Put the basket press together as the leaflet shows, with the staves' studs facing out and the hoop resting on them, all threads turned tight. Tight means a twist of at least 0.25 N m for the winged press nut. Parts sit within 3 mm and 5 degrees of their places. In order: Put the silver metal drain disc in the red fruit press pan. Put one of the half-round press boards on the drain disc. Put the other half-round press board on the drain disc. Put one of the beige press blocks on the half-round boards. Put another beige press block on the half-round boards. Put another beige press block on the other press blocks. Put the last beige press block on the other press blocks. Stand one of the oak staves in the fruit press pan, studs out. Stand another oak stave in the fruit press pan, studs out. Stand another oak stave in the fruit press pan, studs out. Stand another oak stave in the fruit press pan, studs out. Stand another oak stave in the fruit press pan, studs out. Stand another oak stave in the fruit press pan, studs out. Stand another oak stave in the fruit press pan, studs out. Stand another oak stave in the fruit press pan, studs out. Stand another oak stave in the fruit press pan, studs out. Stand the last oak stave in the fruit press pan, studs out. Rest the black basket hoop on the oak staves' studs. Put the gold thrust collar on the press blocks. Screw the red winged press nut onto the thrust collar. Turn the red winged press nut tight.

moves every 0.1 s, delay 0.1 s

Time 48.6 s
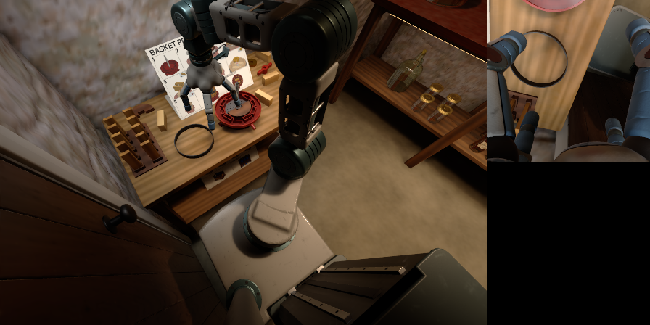C562 R471622369500600500514500401142t500428661i590500658m500589658r428500661e526543324

Rt500512498i494500501m500494501r507500500
Rt500511497i494500501m500495500r507500499
Rt500509497i494500501m500495500r506500499
Ri494500501m500494500r506500499
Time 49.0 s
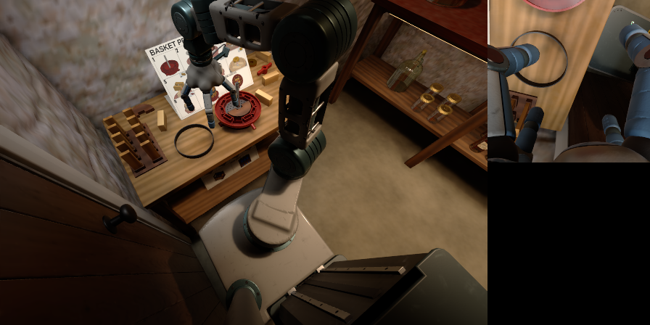C562 R471622369500600500514500401118t500444659i583500659m500582659r438500661e526543324

Ri494500500m500494500r506500499
Rt500501500i495500500m500494500r505500498
Ri495500500m500494500r505500498
Ri495500500m500494500r505500498
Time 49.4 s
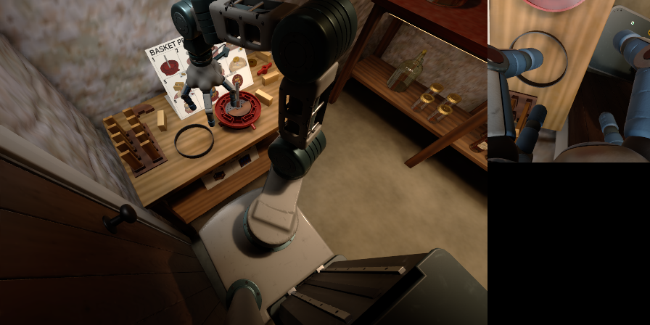C562 R471622369500600500514500401107t500448657i576500660m500575659r445500659e526543324

Ri495500500m500494499 B496500503
Ri495500499m500494499 B485500510
Ri495500499m500494499 B469499521
R500498497i495500499m500494499 B456499531
